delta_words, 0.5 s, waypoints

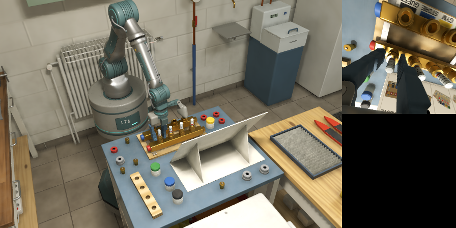R -91 1021 1109, -1 100 0, 89 0 45, 34. Base. Camera 1973, -3 63 78, 100 5 0

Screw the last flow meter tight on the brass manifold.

R left 15 up 1 away 10 ccw 68 B500500500
